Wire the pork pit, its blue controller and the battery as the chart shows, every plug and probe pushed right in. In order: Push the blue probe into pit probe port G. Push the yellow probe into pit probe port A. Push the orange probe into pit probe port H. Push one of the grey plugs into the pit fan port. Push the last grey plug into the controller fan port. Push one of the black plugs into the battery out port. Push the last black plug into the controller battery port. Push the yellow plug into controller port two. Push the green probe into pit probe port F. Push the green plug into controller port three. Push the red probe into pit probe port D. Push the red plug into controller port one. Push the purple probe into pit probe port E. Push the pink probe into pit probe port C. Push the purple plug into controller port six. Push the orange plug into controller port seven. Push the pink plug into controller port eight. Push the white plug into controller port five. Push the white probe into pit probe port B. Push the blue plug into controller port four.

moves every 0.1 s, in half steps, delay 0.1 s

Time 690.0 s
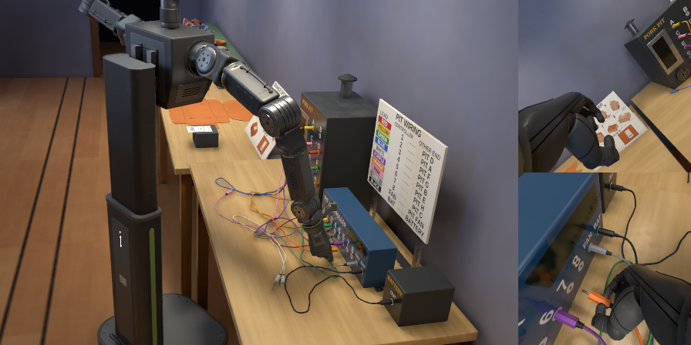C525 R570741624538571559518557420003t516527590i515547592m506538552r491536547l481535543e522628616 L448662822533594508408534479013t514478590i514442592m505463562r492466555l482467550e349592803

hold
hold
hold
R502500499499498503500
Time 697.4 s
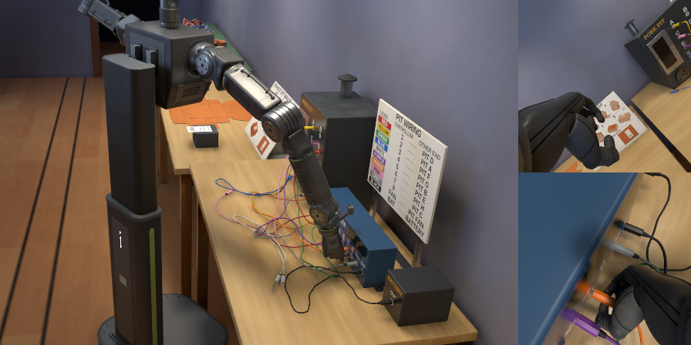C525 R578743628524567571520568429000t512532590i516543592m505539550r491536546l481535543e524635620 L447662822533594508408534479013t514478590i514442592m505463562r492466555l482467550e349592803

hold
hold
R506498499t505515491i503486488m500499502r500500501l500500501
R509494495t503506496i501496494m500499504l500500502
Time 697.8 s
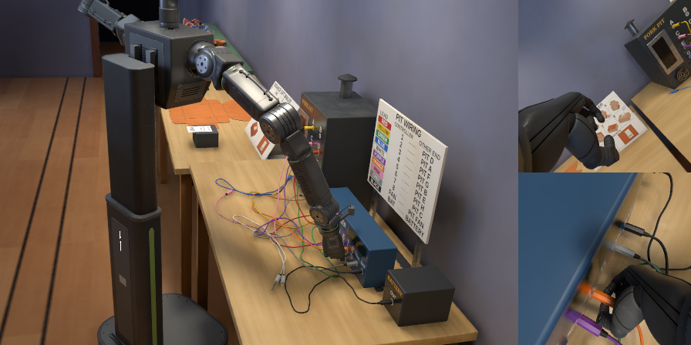C525 R578743628524566571520568430000t512532590i516543592m505539551r491536546l481535543e524635620 L447662822533594508408534479013t514478590i514442592m505463562r492466555l482467550e349592803

R510492494t503496500i499507499m500498507r500498505l500499504
R509490492t502492501i499511499m500498510r500498508l501498504
R500490493499502498500t503492501i499510499m500499510r500499508l501499503
R486494492500506500500t502495500i499507499m500500507r500500504
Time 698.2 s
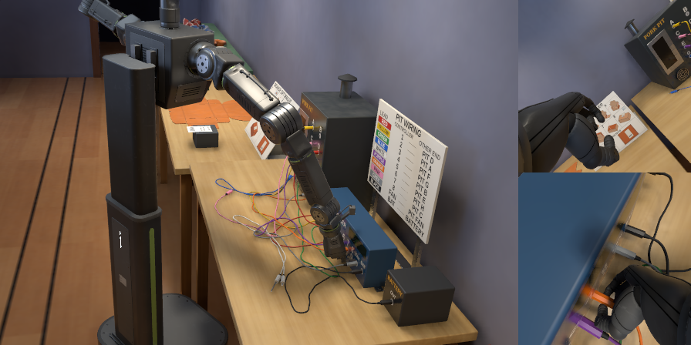C525 R580742627525566571520568430005t514526591i515552591m506536558r491534553l482534547e524634620 L448662822533594508408534479013t514478590i514442592m505463562r492466555l482467550e349592803

R476496491500508500500t500498499i499502500m499501505l500500501
R471494492500508500500t499500499i500499500m499501504l500500501
R479494492t499501499m500500501l500500501
Rt500501500i500499500m500500499l500500501
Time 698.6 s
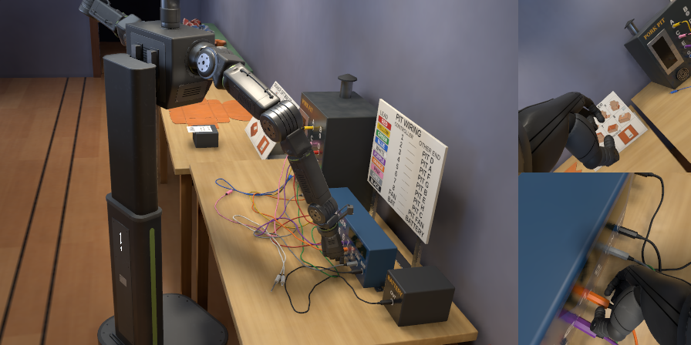C525 R577741626528566570517568429010t514523591i514556591m505537564r491534555l482534548e523631618 L448662822533594508408534479013t514478590i514442592m505463562r492466555l482467550e349592803

hold
Rt500502500i500498500m500500499l501499501
Rt500504500i500495500m500500499l501499501
hold
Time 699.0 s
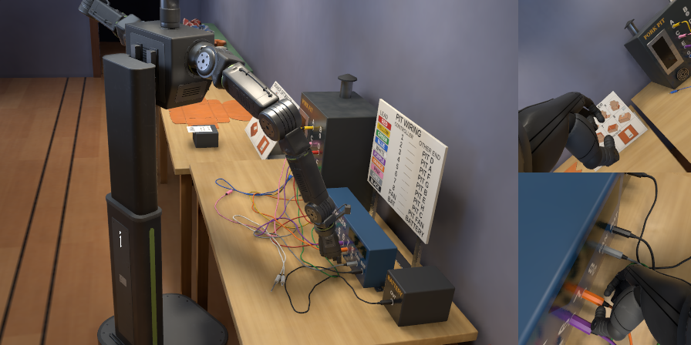C525 R576741625528566570517568429008t514525591i515554591m505536563r491534555l482533549e522631617 L448662822533594508408534479013t514478590i514442592m505463562r492466555l482467550e349592803

Rt500503500i501495500
Rt500502500i501495500
Rt500497500i501495500
Rt500499499i500499499
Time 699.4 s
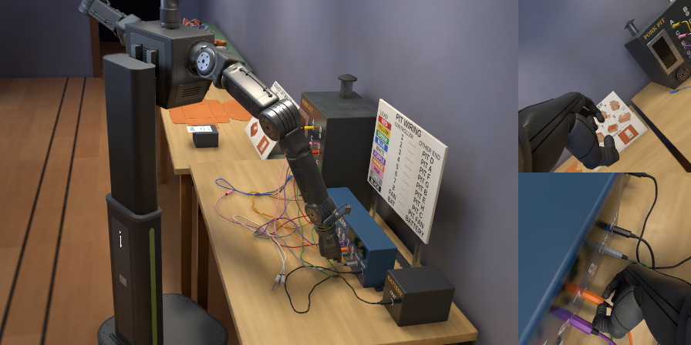C525 R576741625528566569517568429002t515528591i516549592m505536562r491534555l482533550e522631617 L448662822533594508408534479013t514478590i514442592m505463562r492466555l482467550e349592803

Rt500503498i500497498m500500499r500500499l500500499
R498498501m500500498r500500498l500500498
Rt501504498i501496498m500500497
Rt501505498i501495498r500500498l501501498
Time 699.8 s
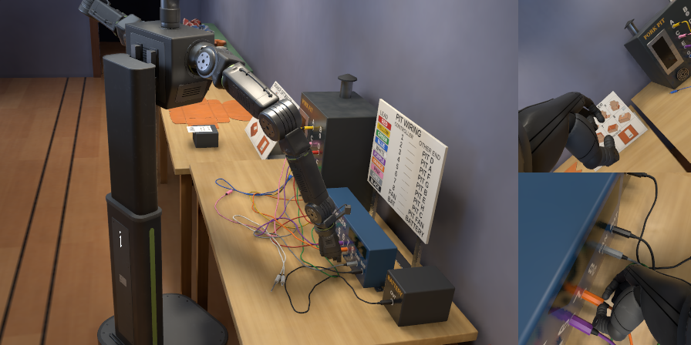C525 R576741625528566570517568429003t514527590i515548591m505537560r491534554l482533548e522631617 L448662822533594508408534479013t514478590i514442592m505463562r492466555l482467550e349592803

Rt501506498i501494497m500500497r500500498
R497498499i501493497r500500498l500501498
Rt500507497m500500497r500500498l500500498
Rt501508497i502492496r500500498l500500498
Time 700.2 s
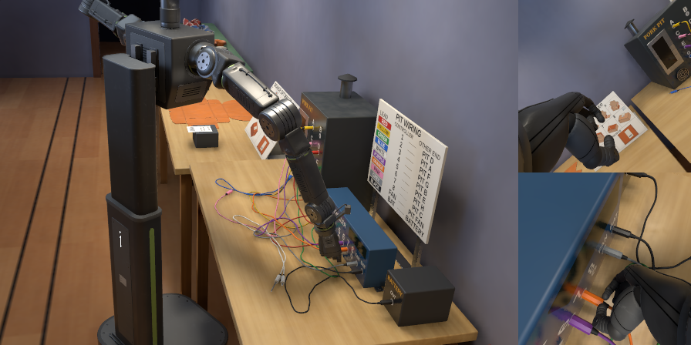C525 R576741625528566570517568429002t515527590i515548592m505537557r491534552l482534546e522631617 L448662822533594508408534479013t514478590i514442592m505463562r492466555l482467550e349592803

Rt501509496i502491495m500500498r500500498
hold
Rt501510495i501490494m500501498r500501498l500501499
hold
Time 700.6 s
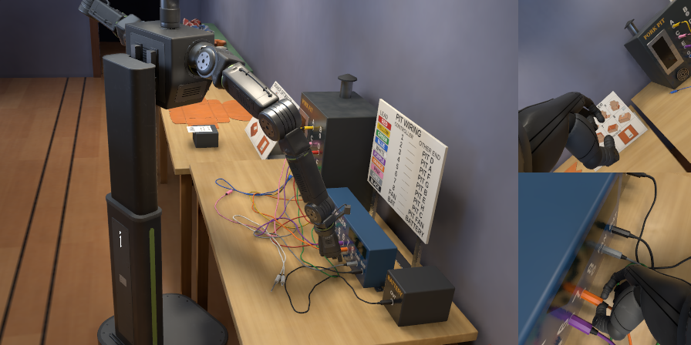C525 R575741625528566570517568429002t515527591i520548592m505537555r492534549l482534544e522631617 L448662822533594508408534479013t514478590i514442592m505463562r492466555l482467550e349592803

hold
Ri495494498m500500499r500501499l500501499
Rt500503500i497501502l500500499
Ri498500501m501500500
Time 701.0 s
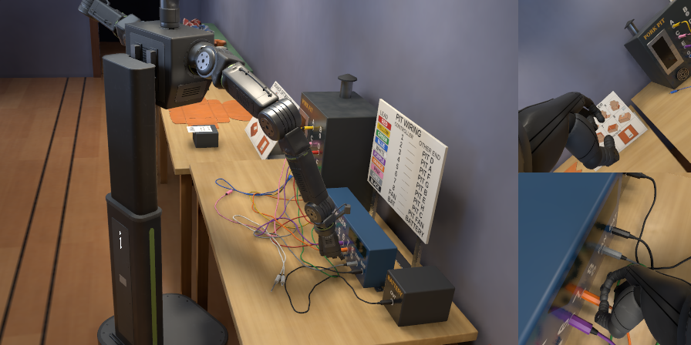C525 R576740625528566569517568428000t514533588i517542589m505537553r492535548l481535543e522631617 L448662822533594508408534479013t514478590i514442592m505463562r492466555l482467550e349592803

Rt501500501i500502502m500500502r500500501l501499502
Rt501495501i499508502m500500504l501499503
Rt500492503i498512503m500500505r500500504l500499504
Rt500492503i498512503m500500505r500499504l500499503
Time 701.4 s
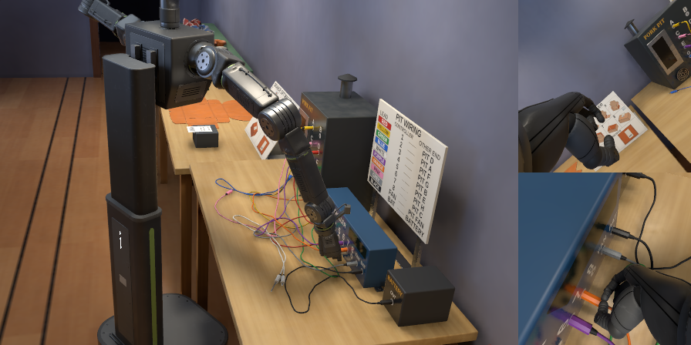C525 R576740625528566569517568429001t515529590i516548590m505537557r492535550l482534546e522631617 L448662822533594508408534479013t514478590i514442592m505463562r492466555l482467550e349592803

Rt500495501i498510502m500500505
Ri499503500m500499504l500500501
Rr500500502l500500501
Ri500498500l500500501
Rr500500502l500500501
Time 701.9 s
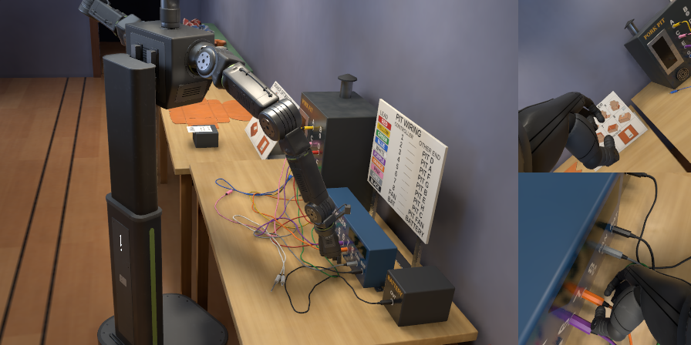C525 R576741625528566570517568429009t515524591i514555592m506536563r492534554l482533549e522631617 L448662822533594508408534479013t514478590i514442592m505463562r492466555l482467550e349592803

Ri500499500l501500501
R498502501
R498504504t500502500i501497500l501500501
Rt500505500i501495500
Ri501495500
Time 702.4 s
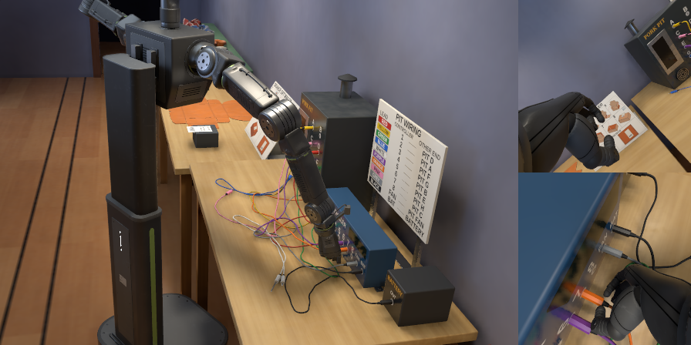C525 R575741626528566570517568429006t515526591i515552592m506536563r492534555l482533550e522632617 L448662822533594508408534479013t514478590i514442592m505463562r492466555l482467550e349592803

Ri500495500
Rt500497500i500495500
Rt500498499i500498499
Rt500503498i501496497m500500498r500500499l500500499
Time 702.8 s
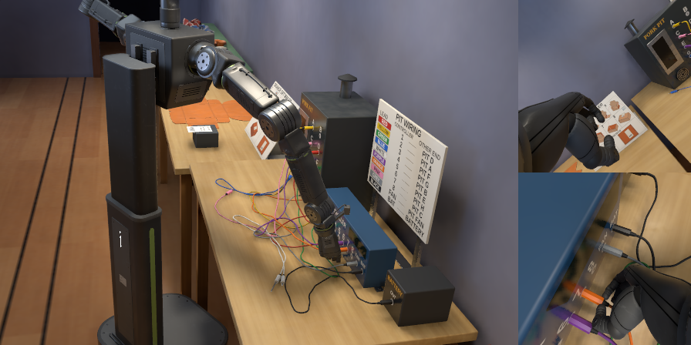C525 R575741626528566570517568429004t515525591i515548592m506536563r492534555l482533550e522632617 L448662822533594508408534479013t514478590i514442592m505463562r492466555l482467550e349592803

Rt500507497i501494496m500500497r500500497l500500498
Rt500507497i501494496
Rt501508497i501492496m500500497l500500498
Rt501508497m500500497r500500498l501500498
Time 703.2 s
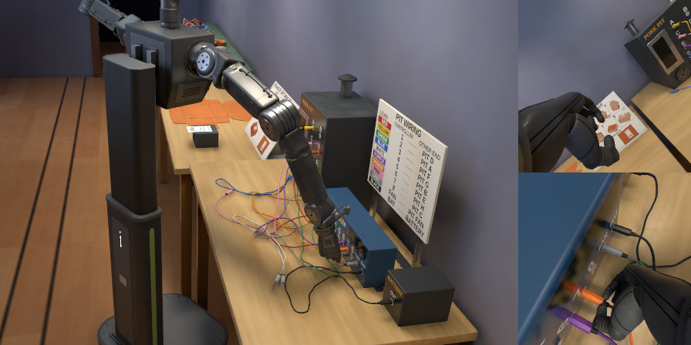C525 R575741626528566570517568429002t514527590i515547591m506536559r492534553l482533548e522632617 L448662822533594508408534479013t514478590i514442592m505463562r492466555l482467550e349592803

Rr500500498
Rt501509496i502491496m500500497r500500498l500500498
Rt501510496r500500498l500500498
Ri502491495m500500497r500500498
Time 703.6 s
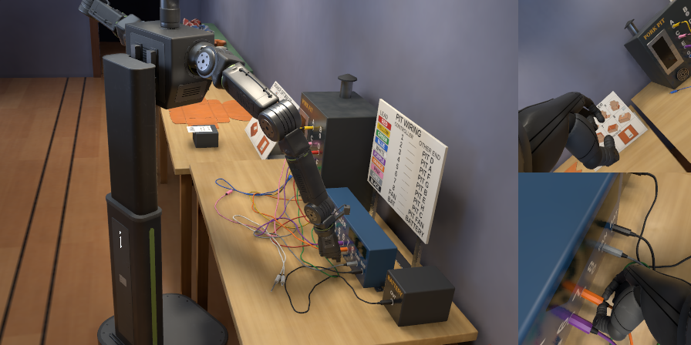C525 R575741626528566570517568429002t515528590i517547592m506536556r492534550l482533545e522632617 L448662822533594508408534479013t514478590i514442592m505463562r492466555l482467550e349592803

Rr500500498l500501498
hold
Rm500501499r500501499
R501498502
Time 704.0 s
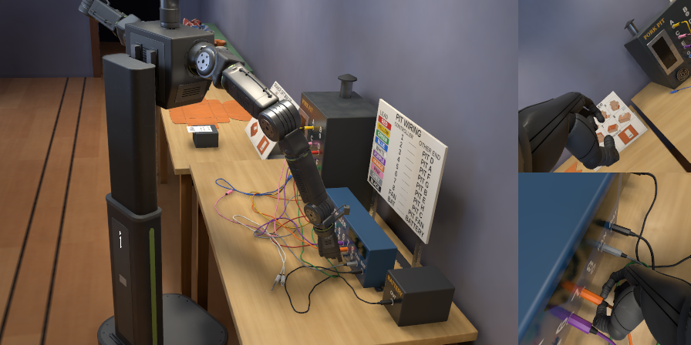C525 R575741626528566570517568429002t514528591i518547592m506537554r492534548l482534543e522632617 L448662822533594508408534479013t514478590i514442592m505463562r492466555l482467550e349592803

R505498504492502498500t502514492i500486491l500501500
R513496511479502492500t503517490i501484488r499501499
R516494511465502489500t504518490i502483488
R512494504455502488500i503484489l500500499
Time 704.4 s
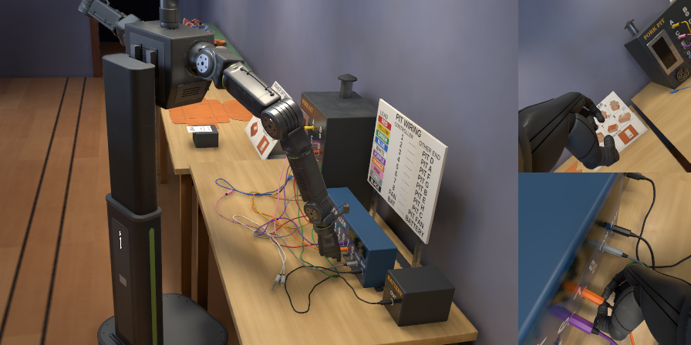C525 R576742627530571563518561423000t513529590i516547591m506537553r491535547l482535543e526630620 L448662822533594508408534479013t514478590i514442592m505463562r492466555l482467550e349592803

R512494497467502492500t504516491r500501499
R512496497495500499500
R503508501520492509500
R477524488534488517500
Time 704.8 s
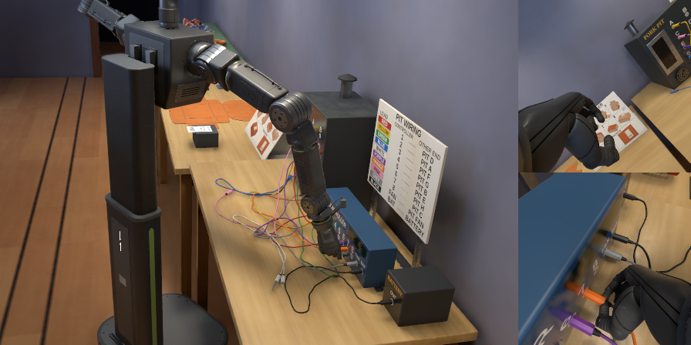C525 R576741626532575558520555419000t511530589i515548592m506537553r491536547l482535542e529628622 L447662822533594508408534479013t514478590i514442592m505463562r492466555l482467550e349592803

R514504503546490507500
R526490505553494503500
R529478498557498501500t503512494i503488493
R518478491554500505500t503512494i503488493m500500501
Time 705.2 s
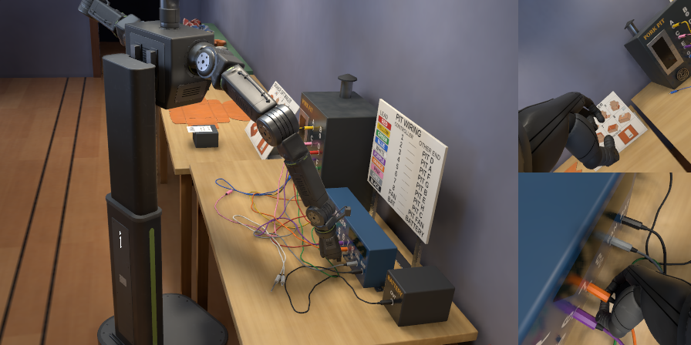C525 R576742629525558578520575437000t513534589i516542590m505538551r491536547l482535542e518638617 L447662822533594508408534479013t514478590i514442592m505463562r492466555l482467550e349592803

R512486493543498505500t504514492i503486490
Rt505514491i504485489
Rt505515490i504484487
R511490495503500501500
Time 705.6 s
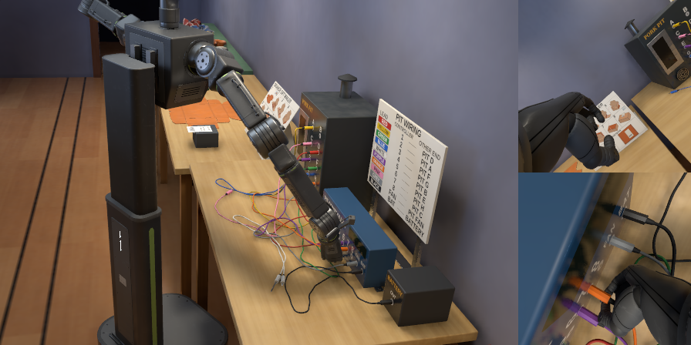C525 R577741629523543587519586452000t511535590i516542592m505538551r491536547l482535542e515646620 L448662822533594508408534479013t514478590i514442592m505463562r492466555l482467550e349591803

hold
hold
hold
R502500499500500500500t506515490
R505496497t505511493i503489491m500498503r500500501l500500501
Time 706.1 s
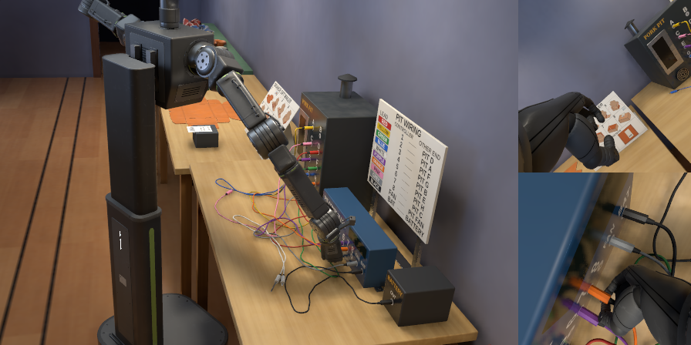C525 R577741629523543587518586453000t511536590i516542592m505539551r491536547l482535542e515646620 L448662822533594508408534479013t514478590i514442592m505463562r492466555l482467550e349592803

R507492496t504502498i501498497m500498507r500498505l500499503
R509490495t503496500i499505499m500498507r500499505l501498506
Rt504495500i499506499m500499510r500498507l501499504
R510492497i499505499m500500510r500499506
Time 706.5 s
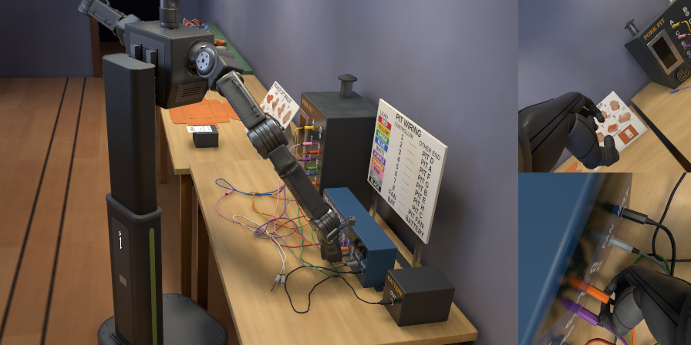C525 R577741628523543587518586453000t512532591i515547593m505536554r492535551l482533547e515646620 L448662822533594508408534479013t514478590i514442592m505463562r492466555l482467550e349592803

Rt503499499m500501508r500499503l500500501
Rt502500499i501498497m499501505r500500501l500500501
Rt501497499i500500497m499501505l500500501
Rt501496499l500500501
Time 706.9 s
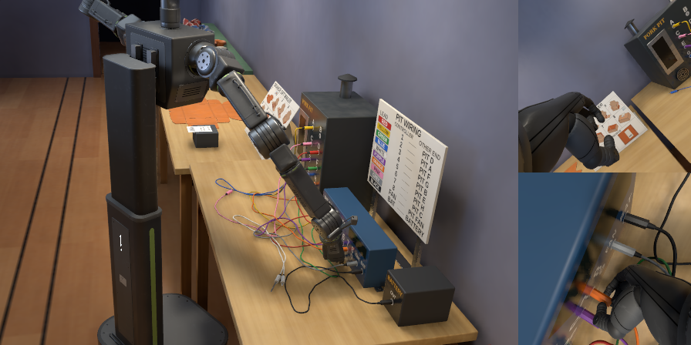C525 R578740628523543587518586453003t516529590i515552592m505536563r492534556l482533548e516646620 L448662822533594508408534479013t514478590i514442592m505463562r492466555l482467550e349592803

Rt500495500i500502498m500501502l500500501
R497498502t499495501i500504499
R497500502
hold
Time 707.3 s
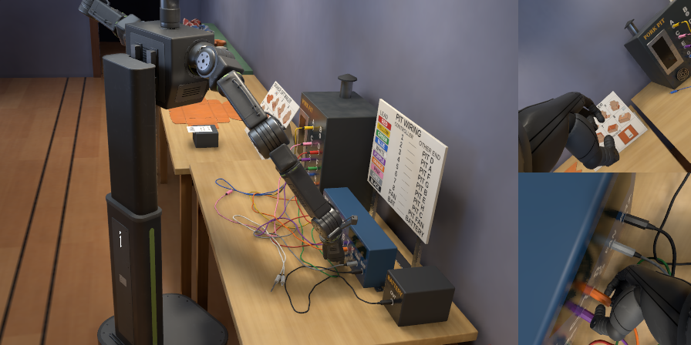C525 R578740628523543587518586453011t515523590i515556590m505537565r492534556l482533549e516646619 L448662822533594508408534479013t514478590i514442592m505463562r492466555l482467550e349592803

R496500500t499498500i499502501
R490498499i499501501m500500499
R482498494
R476496491
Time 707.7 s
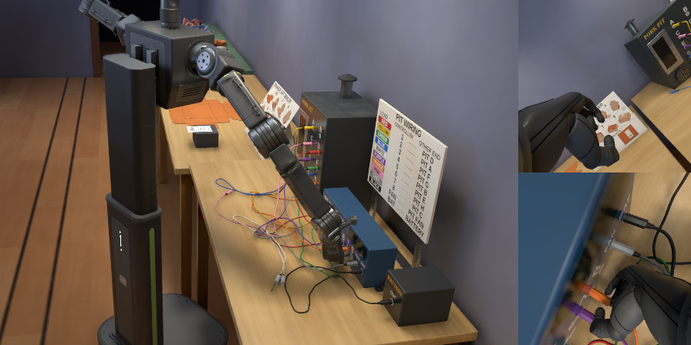C525 R577740628523543587518586453014t515521591i514558591m505537564r492534556l482533549e515645619 L448662822533594508408534479013t514478590i514442592m505463562r492466555l482467550e349592803

R469496488m500499499
R472494489
R475496490m500499499
Rm500500499
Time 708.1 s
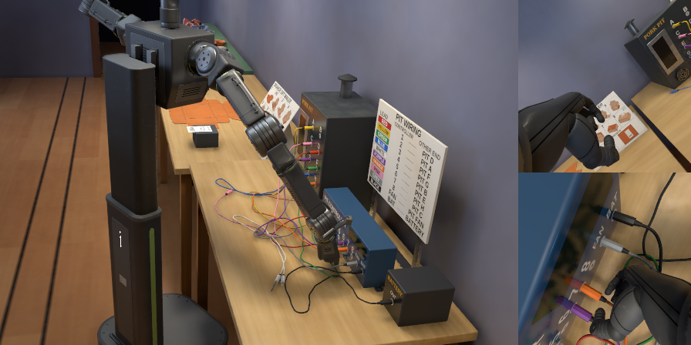C525 R573740626523543587518586453014t514521591i514558591m505537563r492534556l482533549e513642616 L448662822533594508408534479013t514478590i514442592m505463562r492466555l482467550e349592803

hold
hold
hold
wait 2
R497498502
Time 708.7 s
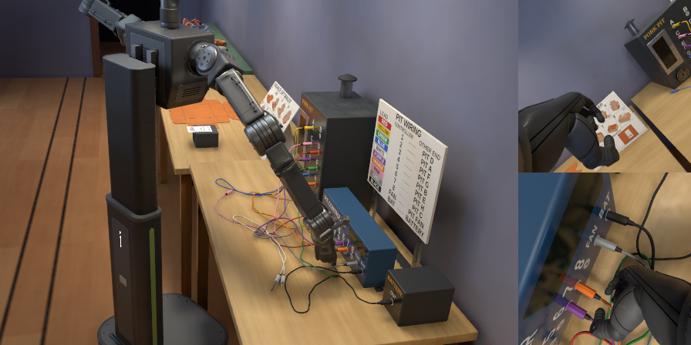C525 R572739625523543587518586453014t514521591i514558591m505537562r492534556l482533549e512642615 L448662822533594508408534479013t514478590i514442592m505463562r492466555l482467550e349592803

hold
hold
hold
R503500501
R507500500499502503500
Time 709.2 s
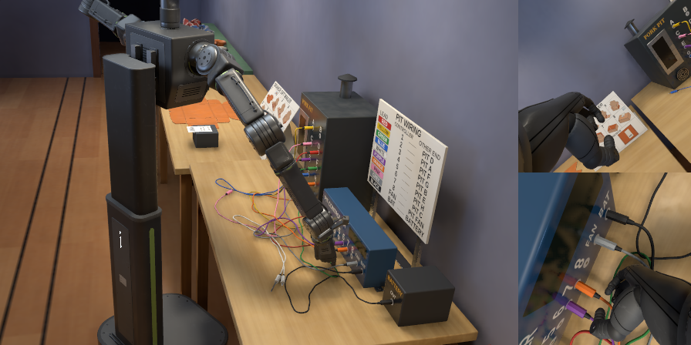C525 R571739626523543587518586453014t514521591i514558591m505537562r492534556l482533549e512642615 L448662822533594508408534479013t514478590i514442592m505463562r492466555l482467550e349592803

R513500502499504505500
R517500501498506508500
R517500501498504508500
R514500501497504507500
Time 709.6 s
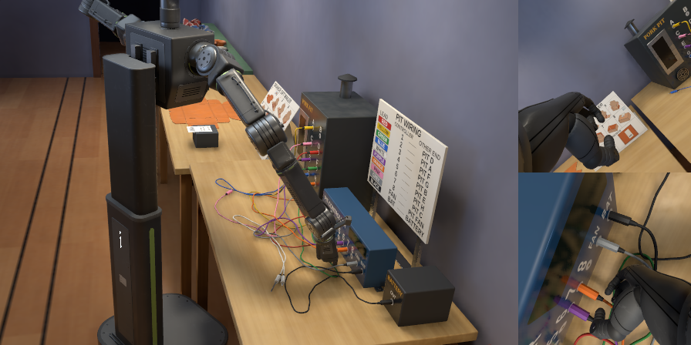C525 R574740626523544587514586452014t514521591i514558591m505537562r492534556l482533549e515643617 L448662822533594508408534479013t514478590i514442592m505463562r492466555l482467550e349592803

hold
hold
hold
Rt500503500i500498500
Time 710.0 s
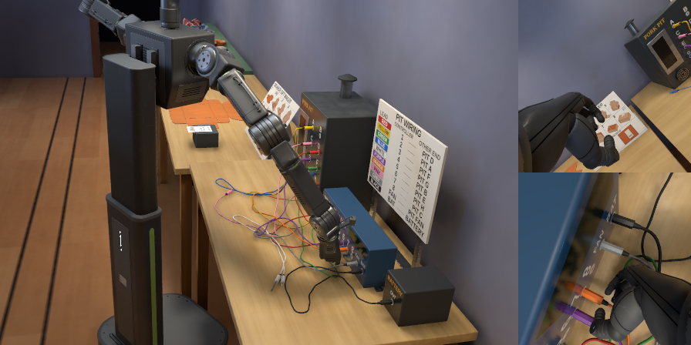C525 R575740626523546586512586451014t514521591i514558591m505537562r492534556l482533549e516643618 L448662822533594508408534479013t514478590i514442592m505463562r492466555l482467550e349592803

Rt500505500i500495500
hold
Ri500495500
Ri500495500
Rt500501500i500495500
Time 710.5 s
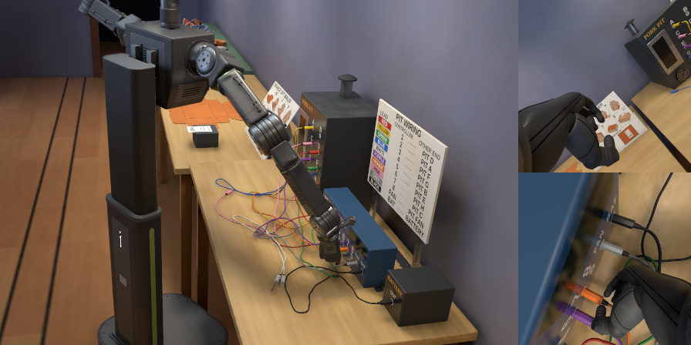C525 R575740626523546586512586451006t514526591i515553592m505537562r492534556l482533549e516643617 L448662822533594508408534479013t514478590i514442592m505463562r492466555l482467550e349592803

Rt500502500i501495500
Rt500503500i500500499
Rt500503500i500501500
Rt500504500
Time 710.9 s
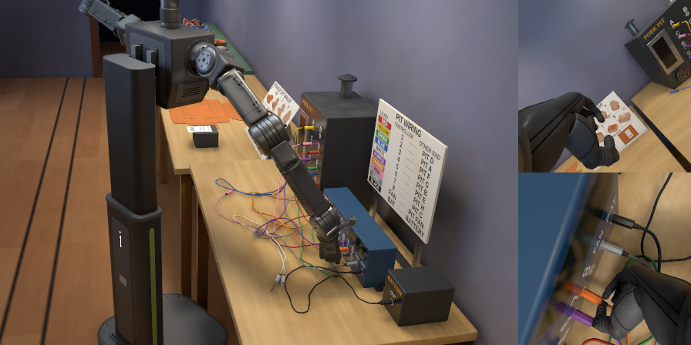C525 R575740626523546586512586451002t514528591i515550592m505537562r492534556l482533549e516643617 L448662822533594508408534479013t514478590i514442592m505463562r492466555l482467550e349592803

Rt500504500
Rt500504500
Rt500500499i500498499
Rt501502498i501495498m500500499r500500499
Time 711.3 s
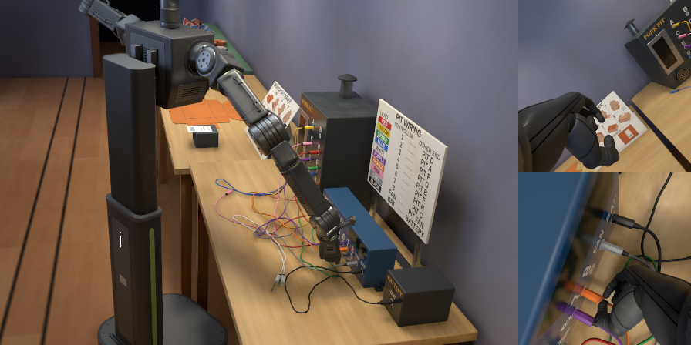C525 R575740626523546586512586451000t514531591i515551592m505537562r492534556l482533549e516643617 L448662822533594508408534479013t514478590i514442592m505463562r492466555l482467550e349592803

Rt501504496i501493496m500500497r500500497l501500498
Rt501506496i501493496
Rt501507496m500500497
Rm500500497r500500498l500500498
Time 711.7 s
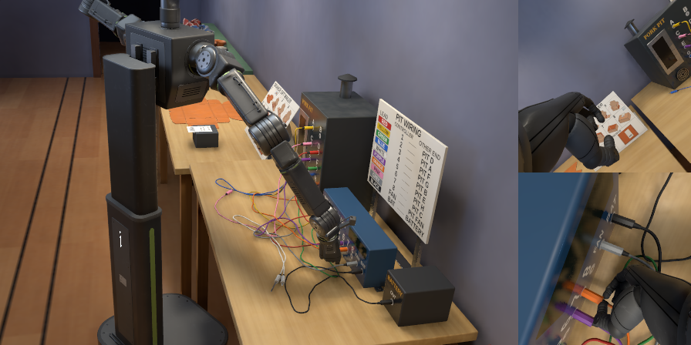C525 R575740626523546586512586451001t514530590i515550591m505537559r492533553l482533548e516643618 L448662822533594508408534479013t514478590i514442592m505463562r492466555l482467550e349592803

Rr500500498
Rt501506497i501494497m500500497r500500498l500500498
Rt501504498i501496498r500500498l500501498
Rm500500498r500500498
